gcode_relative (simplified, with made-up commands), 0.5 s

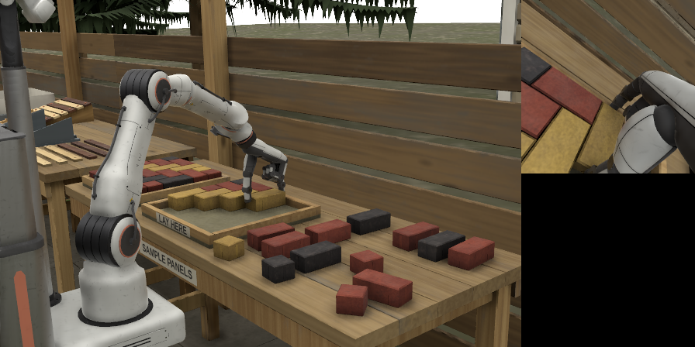R 700 280 59, 0 0 -100, 100 2 0, 77, tips 21 0 177, 21 134 178, 9 64 89, -14 60 80, -31 60 73. Base. Camera -466 -1337 630, 56 79 -25, 81 -59 -3

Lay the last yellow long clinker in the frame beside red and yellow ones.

G91 G1 X0.0 Y0.0 Z0.0 A0.0 B0.0 C0.0 S83.9
M100 (thumb) -0.8 -16.5 -0.9
M100 (index) -1.1 14.7 -1.3
M100 (middle) 0.0 -2.5 8.6
M100 (ring) 0.2 -1.3 4.9
M100 (little) 0.0 -2.5 4.0
